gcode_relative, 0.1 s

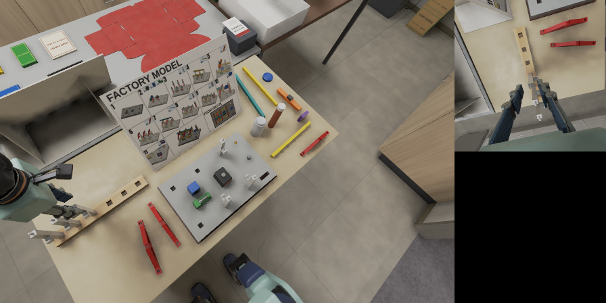R 533 147 164, 0 1 -100, -100 -2 0, 38. Base. Camera 251 -55 741, 24 -32 -92, -63 -77 10

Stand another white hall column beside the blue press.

G91 G1 X0.0 Y-0.2 Z-11.7
